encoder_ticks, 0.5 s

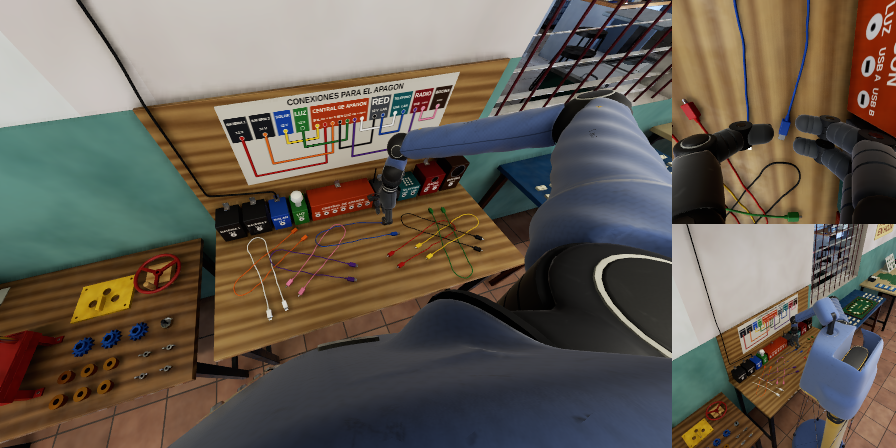R joints 80 61 -109 104 -65 -12 143, 643 -446 67, -1 -1 -100, 98 -20 -1, 23, tips 0 -24 159, 15 22 160, -15 22 160. Torso joints 878. Base. Head -20 54. Camera 125 -34 883, 55 -20 -81, -34 -94 0
2960,2736,805,3233,1312,1916,3680,23,0,-24,159,15,22,160,-15,22,160,878,0,0,2048,1820,2663

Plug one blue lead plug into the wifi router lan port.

2952,2738,806,3216,1318,1915,3688,24,0,-24,159,15,23,161,-15,23,161,878,0,0,2048,1821,2663
